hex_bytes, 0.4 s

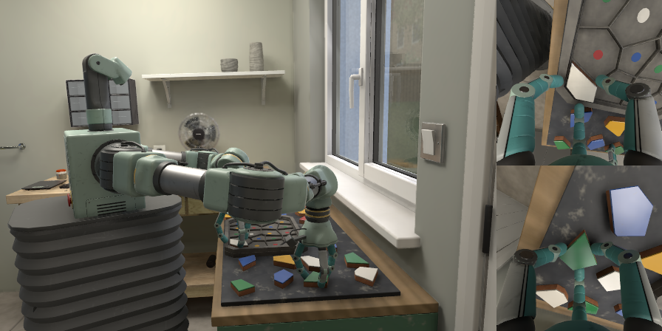R 160 425 844, 0 100 0, -8 0 100, 42, tips 0 -30 146, 25 14 146, -25 15 146. L -50 400 1057, 0 100 0, 66 0 75, 57, tips 0 37 147, 31 -18 146, -31 -18 146. Base. Camera 456, -1 16 99, 100 4 0

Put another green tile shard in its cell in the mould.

8059096587FC8037A5CF080080080080080080080080080090E8F075A8048068D884E800800800800800800800800800800800800
